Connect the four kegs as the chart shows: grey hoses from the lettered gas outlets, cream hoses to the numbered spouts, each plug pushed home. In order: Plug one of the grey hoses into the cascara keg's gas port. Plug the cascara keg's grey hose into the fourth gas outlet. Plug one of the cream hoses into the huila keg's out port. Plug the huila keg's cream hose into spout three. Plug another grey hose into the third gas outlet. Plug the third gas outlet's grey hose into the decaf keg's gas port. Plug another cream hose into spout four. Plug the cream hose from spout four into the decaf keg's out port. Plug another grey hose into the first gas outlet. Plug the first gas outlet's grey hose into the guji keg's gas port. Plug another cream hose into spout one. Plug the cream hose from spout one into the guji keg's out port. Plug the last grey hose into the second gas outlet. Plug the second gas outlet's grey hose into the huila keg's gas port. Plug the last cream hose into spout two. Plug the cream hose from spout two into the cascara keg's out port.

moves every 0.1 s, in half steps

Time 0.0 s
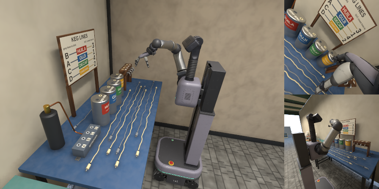C529 R505601545500600500403500523081t513490603i518589604m503590605r489590602e579576593

R500500497
hold
Ri501500500r500491501
Rm501500500r500464495
R501498498i502500500m502500500r502446473
Rr502457456
Rr502481461
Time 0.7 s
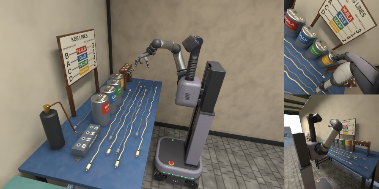C529 R505601545500600500403500523081t513490603i520589604m505590605r491536577e579576593

Rr501497479
hold
Rr500500497
hold
R500500497
Re500492503
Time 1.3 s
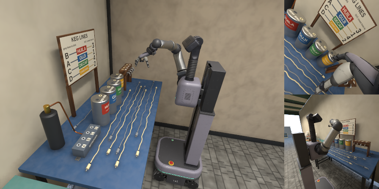C529 R505601545500600500403500523081t513489603i520589604m505590605r492534555e579576593

R500502497e499486504
Re498478509
Re500474510
Re499470512
Re499466512
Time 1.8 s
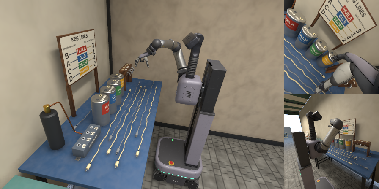C529 R505601545500600500403500523081t513489603i520589604m505590605r492534555e579572594

Re497462510
Re496458512
Re496454512
Re494452511
Re494452511
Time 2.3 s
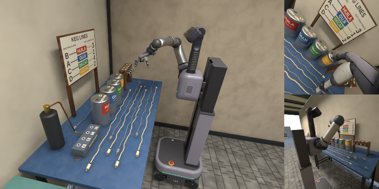C529 R505601545500600500403500523081t513489603i520589604m505590605r492534555e578564597

Re493452510
R501500498e493452510
Re492450507
Re491450505
Re489450504
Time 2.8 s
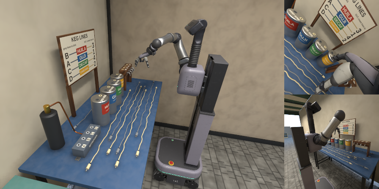C529 R505601545500600500403500523081t513489603i520589604m505590605r492534555e577554598

Re489450504
Re488450503
Re486452502
Re486458502
R501498498e489464501
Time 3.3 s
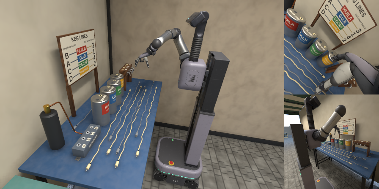C529 R505601545500600500403500523081t513489603i520589604m505590605r492534555e574545599

Re490470500
hold
R500498497e493482500
hold
hold
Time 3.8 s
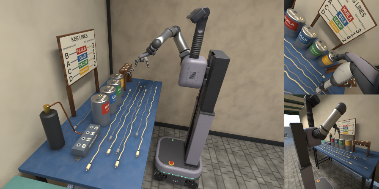C529 R505601545500600500403500523081t513489603i520589604m505590605r492534555e573541599

hold
R501498498
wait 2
R503504512498506496500t500507501i500490501m500493500
R503510532492514491500t500512501i500485501m500488500
R506522565485526483500t500513501i500487500m500488500
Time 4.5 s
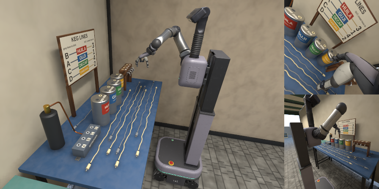C529 R506602547502600498404503527068t513498605i520577605m505581605r492534555e573541600

R508534597477538477500t500512500i500489500m500488500
R511546624474548472500t500512500i500488500m500488500
R513552641470552470500t500513500i500488500m500488500
R517556649477548477500t500512500i500488500m500488500
R519556649487540487500t500511500i500495500m500488500
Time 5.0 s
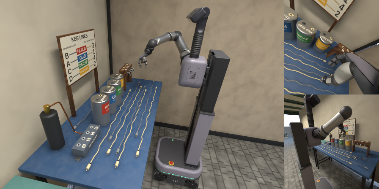C529 R509611571515596477418524552033t513516605i520560605m505563605r492534555e581552613

R521556647503530502500t500509500i500495500m500495500
R523554644515520514500t500503500i500496500m500495500
R521552637521512521500t500501500i500499500m500499500
R519548626525508524500t501508498i500496499m500494499r500500499e584616545
R515538602521506521500t500502500i500499500m500498500r500500501e567610531
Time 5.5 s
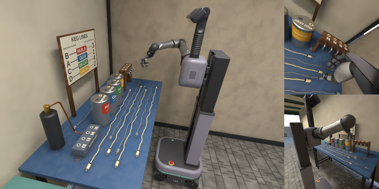C529 R513621599503599484423512563018t513525604i520555605m505555605r492534555e596570624

R511528574518504516500t500507498i500495499m500496499r500500499e548592519
R507516543513502510500t499498500i500501500m500501500r500500501
Ri500501500
Rt500496501
Rt500498501
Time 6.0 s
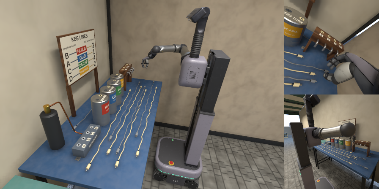C529 R514624606497600491423504564019t512524604i520555605m505555605r492534556e603582626

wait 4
R500498497
hold
hold
B500502501
B501507502
R498498496 B503514504
B505522506
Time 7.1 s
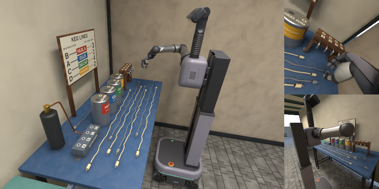C529 R512624602497600491423504564019t512523605i520555605m505555605r492534556e601581624

B507530509
R498498496 B508538511
B510544513
B511550514
B512556516
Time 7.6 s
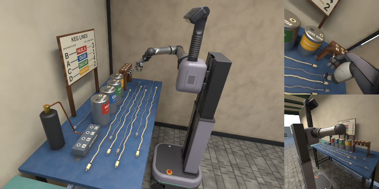C529 R498624578498600491420504560019t512523605i520555605m505555605r492534556e588581605

B512561518
B513565519
B514568520
B514571520
B514573521
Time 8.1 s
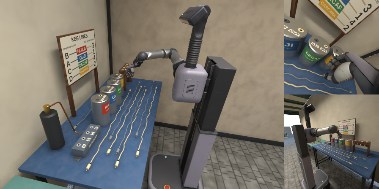C529 R480624537498600491416504554019t512523605i520555605m505555605r492534556e568581571

B515574521
B515573522
B515572521
B514571521
B514568520
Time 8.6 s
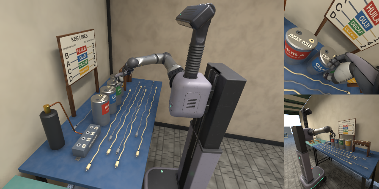C529 R463624492499600491412504548019t512523605i520555605m505555605r492534556e548582533

B513565519
B513560517
B511555516
B510549514
B509544513
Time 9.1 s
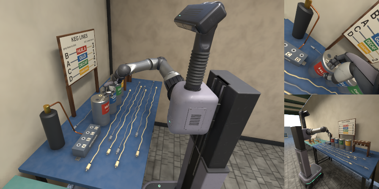C529 R452624456500600491410504543019t512523605i520555605m505555605r492534556e534582501

B508537511
B506530509
B505522506
B503514504
hold
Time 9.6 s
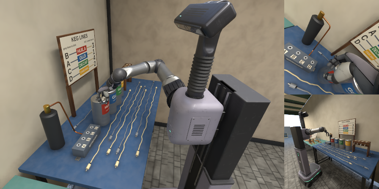C529 R449624441500600491409504540019t512523605i520555605m505555605r492534556e529582485

hold
hold
R486508502 B500500500
R466520502
R435542508500502500500
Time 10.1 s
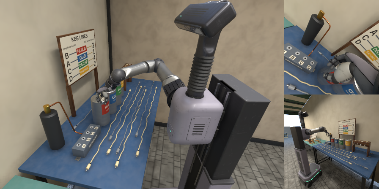C529 R446626442500600491409504540019t512523605i520555605m505555605r492534556e527580485

R407560517
R385576522500504500500
R369586523
R363592524502504501500
R361594524500504503500
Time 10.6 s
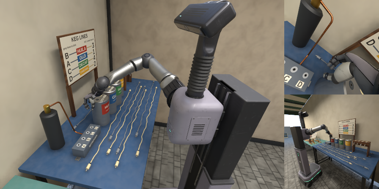C529 R424641447501600491410505543019t512523605i520555605m505555605r492534556e510571476

R366598523
R373600524
R386602523
R397596522
R418580518
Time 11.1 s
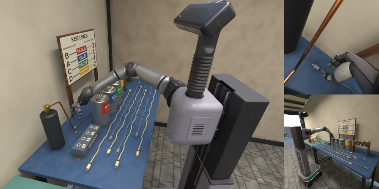C529 R401660452501600490410505544019t512523605i520555605m505555605r492534556e489579460

R442560513
R465536509
hold
hold
hold
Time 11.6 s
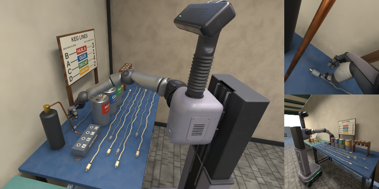C529 R395667454500600490410504544019t512523605i520555605m505555605r492534556e484589454

hold
R501498498
R501500498
R502510497
R502526497
R504546495500502500500
R505564494
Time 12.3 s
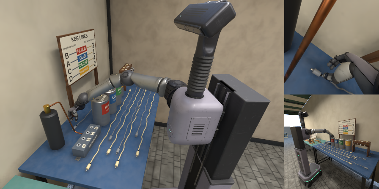C529 R395670454500600490410504544019t512523605i520555605m505555605r492534556e483591453

R505564494
R506556495
R505544496502502501500
R504534498
R503524500
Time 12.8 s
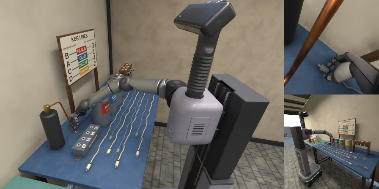C529 R396681453500600491411504545019t512523605i520555605m505555605r492534556e482598449

R501516498
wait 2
Rm500501501
hold
Rm500502502
R504506498498500499500
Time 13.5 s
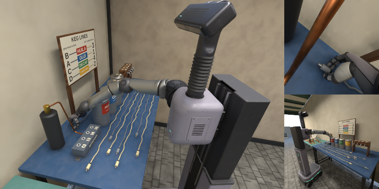C529 R395682454499600491411503545019t512523605i520555605m505554604r492534556e481600448

hold
Rm501502502
hold
Rm501503503
R502502497
R502498497t500505500i500497500m500498502
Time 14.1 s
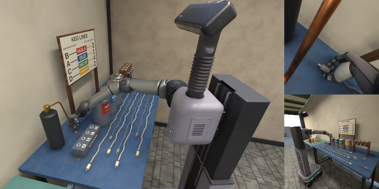C529 R395682454499600491411503545018t512523605i520555605m506554605r492534556e482600448

R502496497t500506500i500496501m500496501
R502498497i500496500m500494500
Rt500503500i500495500m500493499
Rt501505499i500497499m500498499r500500499
Rt501512496i499494498m499494497r500500498
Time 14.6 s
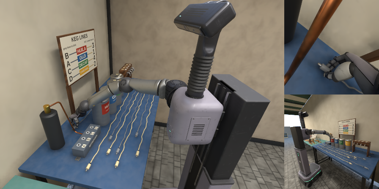C529 R395682454499600491411504545011t512527605i520551606m506550606r492534555e482599449

Rt502519494i498491497m499492496r500500497
Rt502519493m499491496
Rt502518494r500500498
Rr500500498
Rr500500498
hold
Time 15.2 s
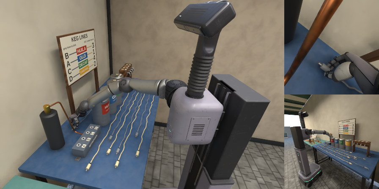C529 R395682453499600490411504545009t512528605i520551606m505549605r492534551e482599449

Rr500500498
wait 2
R501494498r500501498
R501488498
R504476498
R506464495
